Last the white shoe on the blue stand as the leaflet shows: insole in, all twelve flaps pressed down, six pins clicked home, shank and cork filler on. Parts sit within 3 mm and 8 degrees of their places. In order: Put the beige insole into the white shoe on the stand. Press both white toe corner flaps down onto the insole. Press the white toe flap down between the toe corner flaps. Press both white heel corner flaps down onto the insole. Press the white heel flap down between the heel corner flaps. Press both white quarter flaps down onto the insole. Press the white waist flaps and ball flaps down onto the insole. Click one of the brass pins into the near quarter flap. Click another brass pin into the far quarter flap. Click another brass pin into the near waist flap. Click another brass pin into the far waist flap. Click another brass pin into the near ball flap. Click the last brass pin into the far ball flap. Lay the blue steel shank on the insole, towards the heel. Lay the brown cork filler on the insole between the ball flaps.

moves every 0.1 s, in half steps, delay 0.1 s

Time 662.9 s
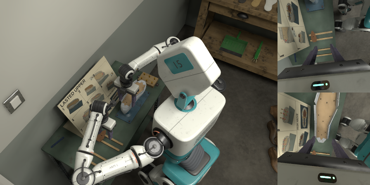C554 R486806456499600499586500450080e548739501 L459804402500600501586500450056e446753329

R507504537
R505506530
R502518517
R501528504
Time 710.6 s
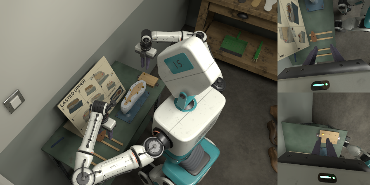C554 R514822533501600499586499450021e589753525 L459804402500600501586500450056e446753329

R499548502
R500522500
R501508498
hold
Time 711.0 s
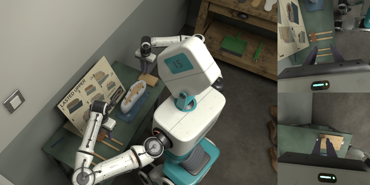C554 R514831534500600500586500450021e589756525 L459804402500600501586500450056e446753329

hold
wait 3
R498510501
R495522503
R498528501500498500500
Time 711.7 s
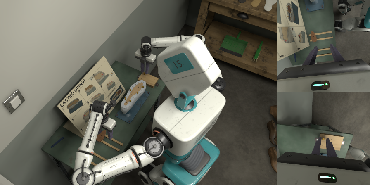C554 R514833534500600500586500450021e588757525 L459804402500600501586500450056e446753329

R500524500
R501514498
R500504500
hold
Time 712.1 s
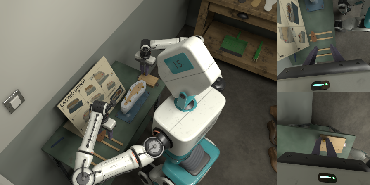C554 R514837534500600500587500450021e588759525 L459804402500600501586500450056e446753329

R500500500499500502479
hold
hold
hold
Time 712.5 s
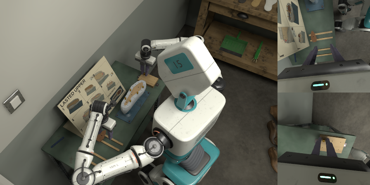C554 R514837534499600500587501450021e588759525 L459804402500600501586500450056e446753329

hold
hold
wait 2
R500476500
R500448500e502468499
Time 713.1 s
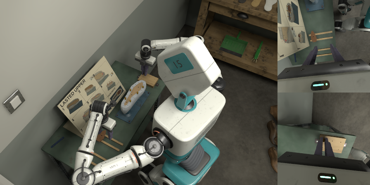C554 R514836534499600500587500450009e589758525 L459804402500600501586500450056e446753329

R499420498e499458498
R498404491501500498500
R492402475
R485410455
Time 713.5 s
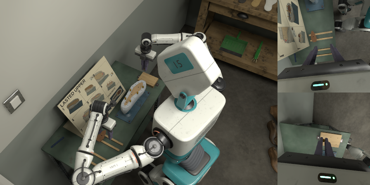C554 R513818533499600500587501450009e588749525 L459804402500600501586500450056e446753329

R476430434
R468454415
R465478406
R463494404
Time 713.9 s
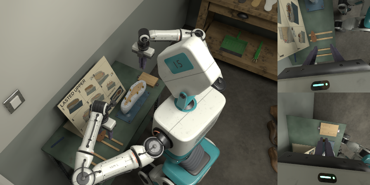C554 R508804517500600501587501450009e581743522 L459804402500600501586500450056e446753329

R463498404e453486482
R466500408e454486480
R475502431
R483502456
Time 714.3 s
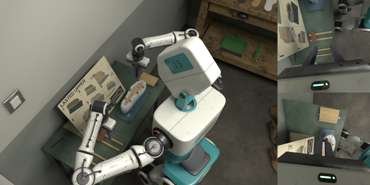C554 R500804497500600501587500450009e571741518 L459804402500600501586500450056e446753329

R493500480
hold
R500500500
hold
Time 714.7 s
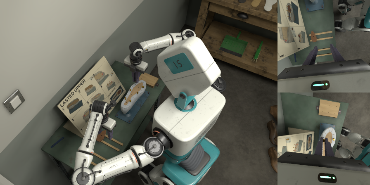C554 R499804493500600500587500450009e570741517 L459804402500600501586500450056e446753329

hold
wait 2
R499510502
R498520501
R499522502
